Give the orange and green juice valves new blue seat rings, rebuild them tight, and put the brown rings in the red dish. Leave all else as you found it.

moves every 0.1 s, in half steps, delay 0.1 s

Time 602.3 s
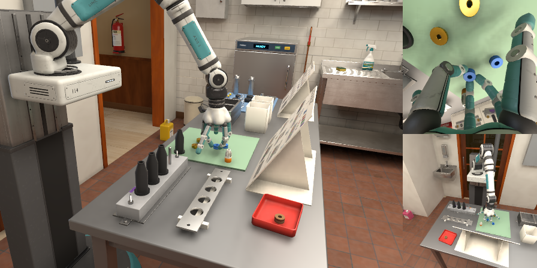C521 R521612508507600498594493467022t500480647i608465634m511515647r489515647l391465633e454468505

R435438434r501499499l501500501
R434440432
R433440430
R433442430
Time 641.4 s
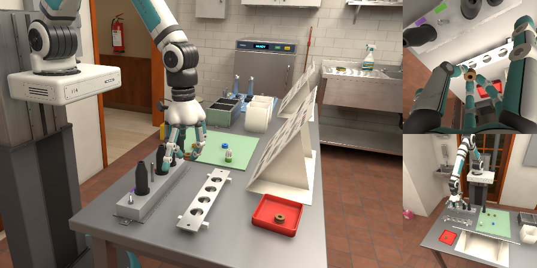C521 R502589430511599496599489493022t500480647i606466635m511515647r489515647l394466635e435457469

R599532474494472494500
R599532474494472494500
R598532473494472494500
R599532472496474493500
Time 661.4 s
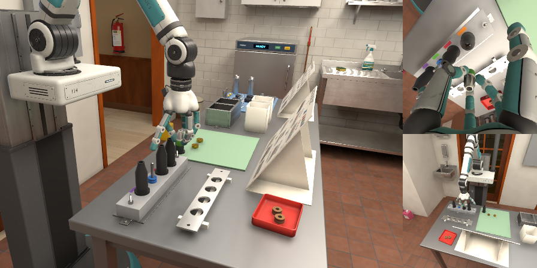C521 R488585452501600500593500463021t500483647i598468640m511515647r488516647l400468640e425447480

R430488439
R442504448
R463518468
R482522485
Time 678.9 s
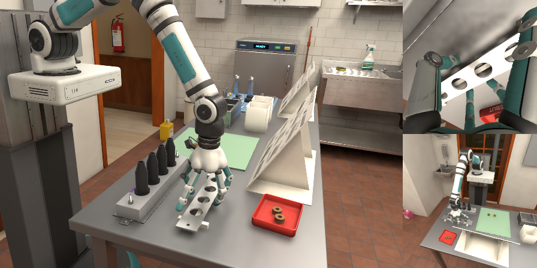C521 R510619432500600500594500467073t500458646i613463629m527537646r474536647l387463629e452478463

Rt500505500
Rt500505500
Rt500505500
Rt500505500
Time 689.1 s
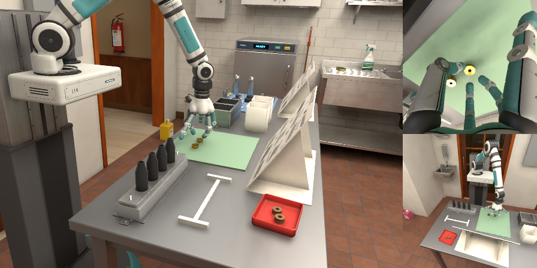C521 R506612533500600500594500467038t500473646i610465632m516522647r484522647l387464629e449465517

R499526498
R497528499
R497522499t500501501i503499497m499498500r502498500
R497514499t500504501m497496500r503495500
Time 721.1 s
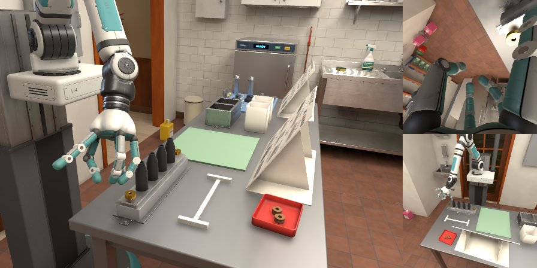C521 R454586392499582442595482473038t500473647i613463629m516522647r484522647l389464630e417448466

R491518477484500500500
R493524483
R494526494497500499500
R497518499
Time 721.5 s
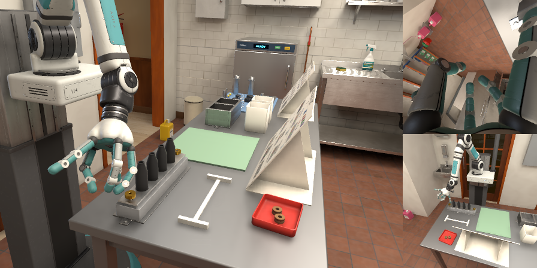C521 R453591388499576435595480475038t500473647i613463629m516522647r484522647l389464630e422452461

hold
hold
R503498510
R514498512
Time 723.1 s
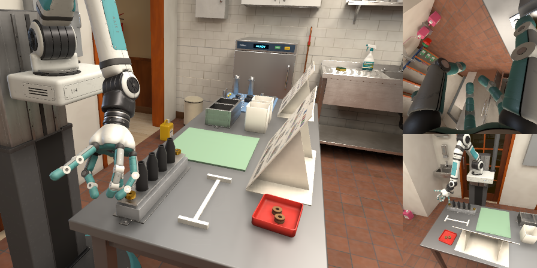C521 R453592387499575434594479474038t500473647i608465633m516522647r484522647l388464630e423453460

R540500502i503499498
R563500484i502500499
R564500474
R556496465i499504503
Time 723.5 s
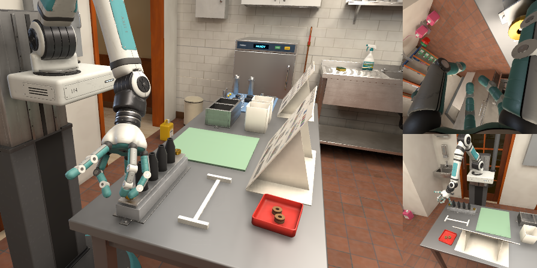C521 R464592387499576435595481475038t500473647i619459622m516522647r484522647l388464630e427456461

R526498466i496505506
R492500479i496503504
R456496500i498501502
R434496518
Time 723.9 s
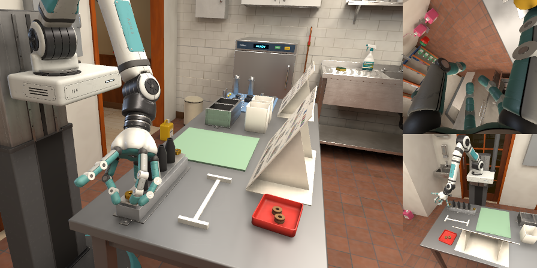C521 R464592382499576435595480474038t500473647i612466630m516522647r484522647l388464630e427456459

R431498529
R438502537i504491495
R468502537i507493494
R505498520i506496494
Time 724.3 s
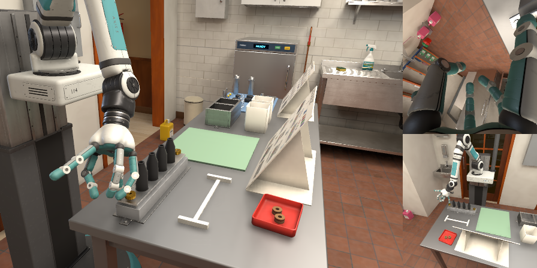C521 R453592387499575434594479474038t500473647i610465632m516522647r484522647l388464630e423453460

R540500502i503499497
R563500484i502500498
R563498472
R556496465i497504504
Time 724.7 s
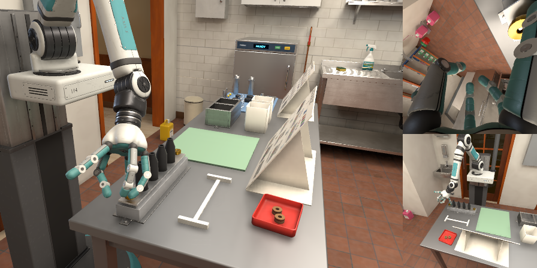C521 R464592387499576435595481475038t500473647i619460622m516522647r484522647l388464630e427456461

R526498469i496504505
R492500482i496502504
R456496500i498501502
R435496515i499500501
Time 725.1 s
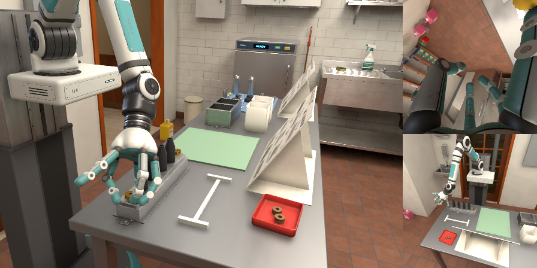C521 R466592382498576435595480474038t500473647i613463628m516522647r484522647l388464630e428457459

R430498527i499498500
R436500538i504490495
R468502537i511491491
R505500520i506496494
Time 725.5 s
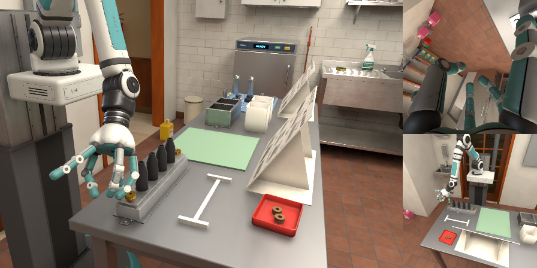C521 R453591388499575434594479474038t500473647i612464630m516522647r484522647l388464630e422453461

R539502500i501499499
R561500485i500500499
R564498474i502501499
R559496466
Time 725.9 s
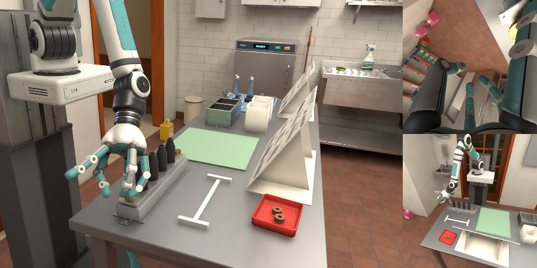C521 R462592388499576435595481475038t500473647i616456623m516522647r484522647l388464630e426455461

R530498464i495506507
R492500479i496503504
R457496498i498501501
R433496516
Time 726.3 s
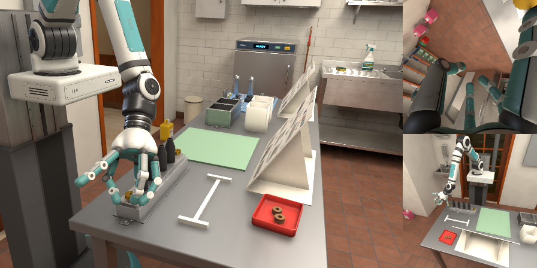C521 R466592382498576435595480475038t500473647i612464629m516522647r484522647l388464630e428457459

R431498529i501498499
R439500538i507494494
R470502536i512491490
R505498520i505496495
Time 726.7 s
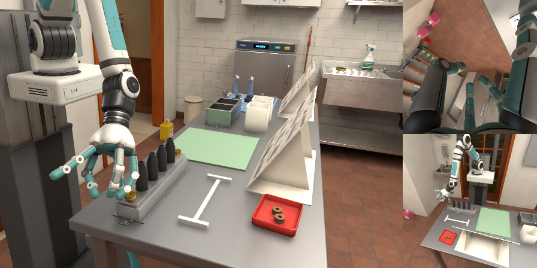C521 R453591387499575434594479474038t500473647i611466631m516522647r484522647l388464630e423453460

R538500501i501498499
R561500485i499500501
R564500474
R556496465
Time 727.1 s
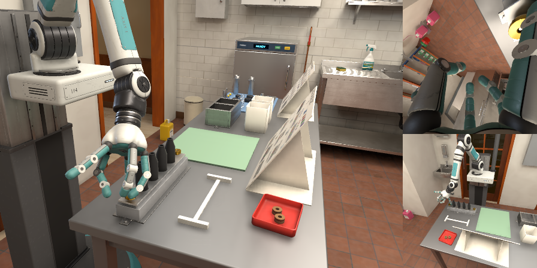C521 R464592387499576435595481475038t500473647i618459622m516522647r484522647l388464630e427456461

R526498466i493506508
R492500482i496503504
R456496500i499501501
R435496515i501499499
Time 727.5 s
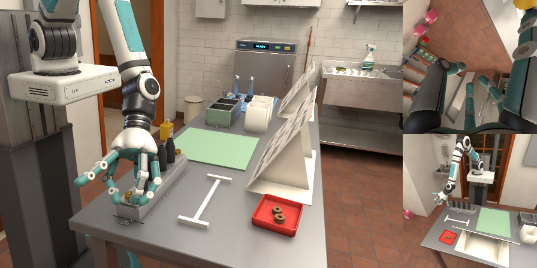C521 R466592382498576435595480474038t500473647i611465630m516522647r484522647l388464630e428457459

R433498528i500498499
R438500537i504494496
R467502535i509492492
R505498520i506496494
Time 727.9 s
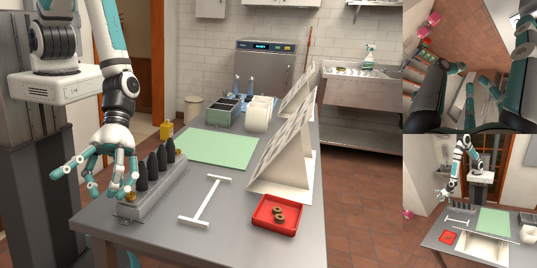C521 R453591387499575434594479474038t500473647i610466632m516522647r484522647l388464630e423453460

R540500502i502498498
R561500485
R564500474
R558496464i499506503
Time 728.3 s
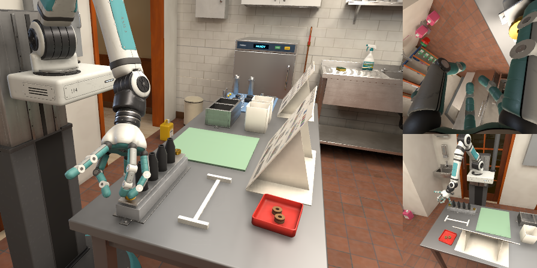C521 R462592388499576435595481475038t500473647i617457623m516522647r484522647l388464630e426454461

R528498465i494506507
R492500479i496503504
R456496500i499501501
R434496518i502499498
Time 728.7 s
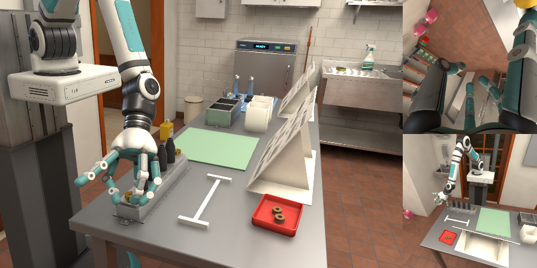C521 R466592382498576435595480475038t500473647i610465632m516522647r484522647l388464630e428457459

R433498528i500499500
R440500535i505495495
R463500528i508494492
Ri504497496
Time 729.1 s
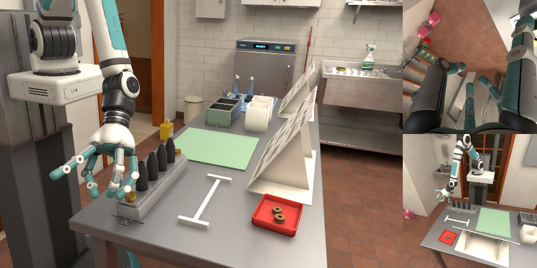C521 R453591388499575434594479475038t500473647i609466633m516522647r484522647l388464630e422453461

Ri504498496
Ri504499496
hold
Ri503499497
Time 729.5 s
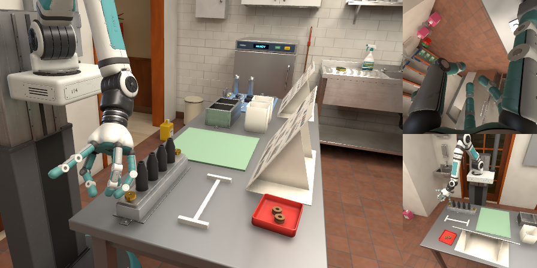C521 R453592388499576435595480475038t500473647i611464631m516522647r484522647l388464630e422453461

R500498504i502499498
R509498511
R527498507i503499497
R552500493
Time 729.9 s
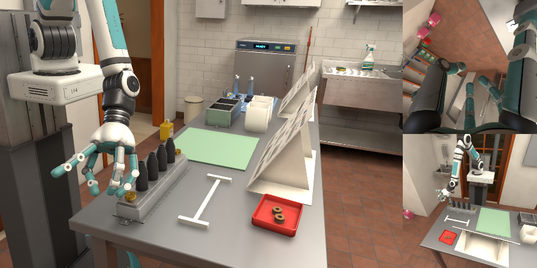C521 R454591389499576435595480475038t500473647i611464631m516522647r484522647l388464630e423453461

R564500479
R564496467i499503502
R545496462i496505506
R511500471i495505506
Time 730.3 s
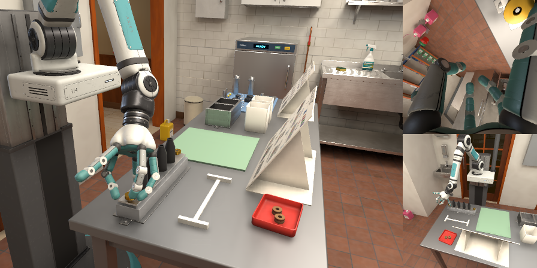C521 R467591385499576435595481475038t500473647i615461627m516522647r484522647l388464630e428456461

R473498490i499502501
R442496508i501501499
R433496523i504499496
R434500534i504495495
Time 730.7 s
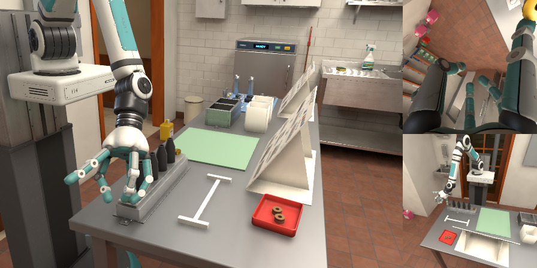C521 R461591383499575434594479474038t500473647i606470636m516522647r484522647l388464630e426456459

R454500536i509493491
R487498529i509495491
R522500510i505497495
R553500492i503499497
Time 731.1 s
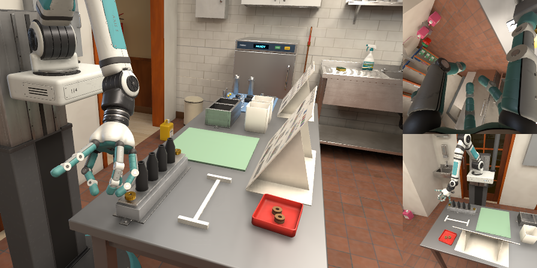C521 R454591389499575434594479475038t500473647i610464632m516522647r484522647l388464630e423453461

R564500479
R565498469i503503499
R548496463i500509504
R513498467i495506507
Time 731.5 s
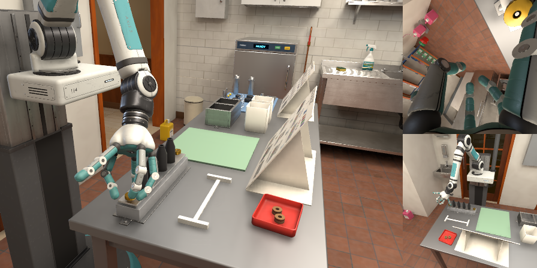C521 R467591385499576436595481475038t500473647i617460625m516522647r484522647l388464630e428456461

R474500487i498503503
R444496507i499501501
R433496523
R430498534i500494499
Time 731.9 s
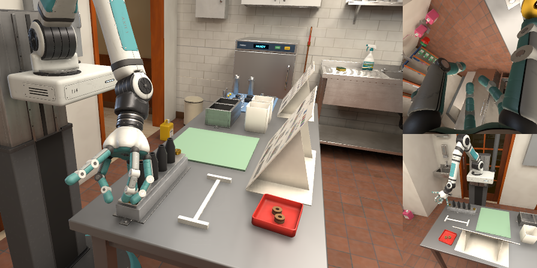C521 R461591383499575434594478474038t500473647i609473634m516522647r484522647l388464630e426456459

R450500537i503490496
R486500531i510492490
R523500512i504498496
R553500492
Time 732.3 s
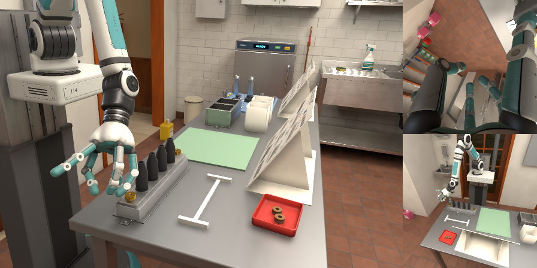C521 R454591389499575434594479474038t500473647i609463632m516522647r484522647l388464630e423453461

R564500479
R565498469i502502499
R546496464i498506504
R512498470i496506506
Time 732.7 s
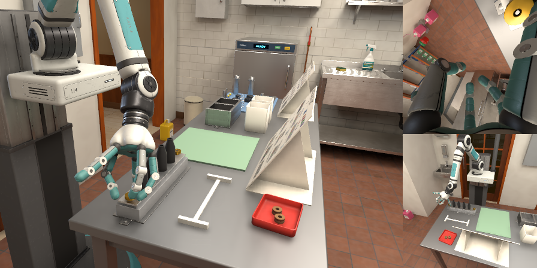C521 R468591384499576435595481475038t500473647i615461626m516522647r484522647l388464630e429457460

R469498490i498504503
R432496510i500501500
R431496517
R454500513i499492499
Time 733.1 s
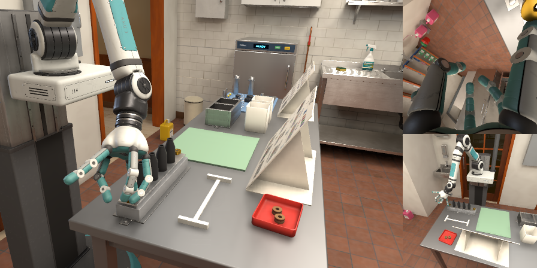C521 R461591383499575434594478473038t500473647i612478633m516522647r484522647l388464630e426456459

Ri502486496
Ri505488494
R497500506i507490492
R492500502i505491493
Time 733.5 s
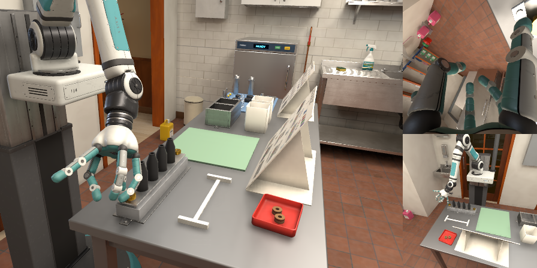C521 R456591384499575434594479474038t500473647i607465634m516522647r484522647l388464630e424454459

R480500498i505494494
R475490496i505499495
R485474497i503503498
R494450501i501504500
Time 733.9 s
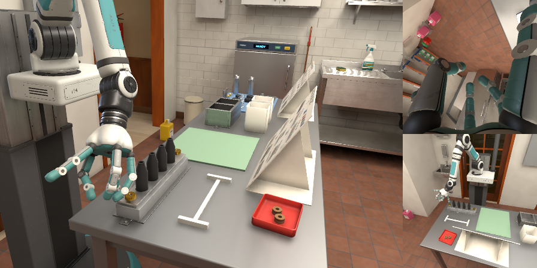C521 R453590383499576435595480475038t500473647i612460628m516522647r484522647l388464630e422453459

R491424505
R483408507t500497500m502502500r499502500
R473404509t500494500m504505500r497505500
R467410510t500491500m506507500r495507500
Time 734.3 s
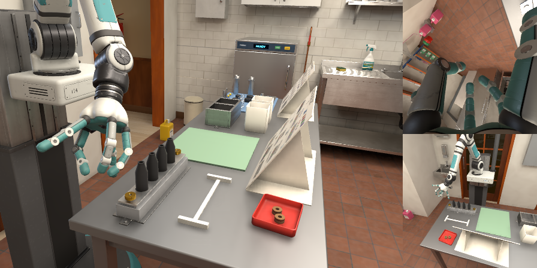C521 R451574385499576435595479475041t500472647i613463629m516523647r483523647l388464630e413445468

R467420510t500492500m505507500r495507500
R473438509
R481460507
R488478503
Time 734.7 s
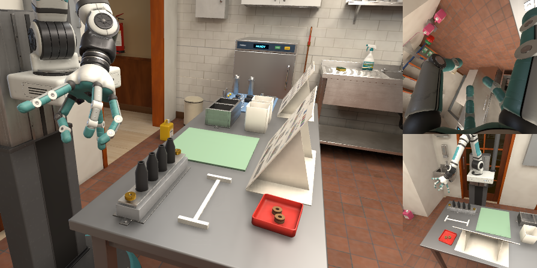C521 R444558387499576435595479475058t500463647i613463629m522530647r478530647l388464630e400438481

hold
hold
hold
hold
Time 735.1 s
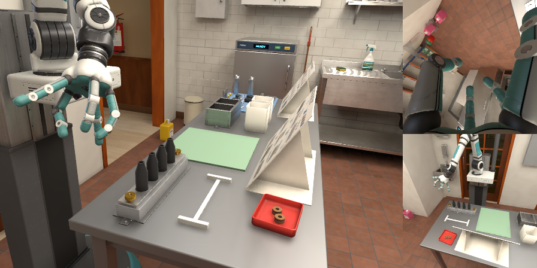C521 R443557387499576435595480475059t500462647i613463629m522531647r478531647l388464630e398437483

hold
hold
hold
hold
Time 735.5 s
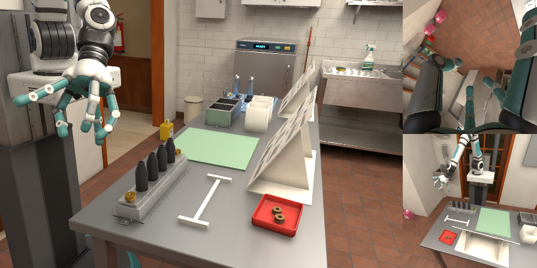C521 R443557387499576435595480475059t500462647i613463629m522531647r478531647l388464630e398437483

hold
hold
hold
hold
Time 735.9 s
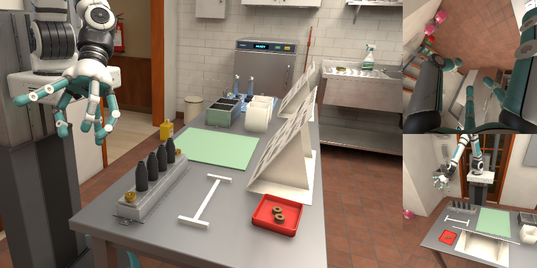C521 R444557387499576435595480475059t500462647i613463629m522531647r478531647l388464630e398437483

done
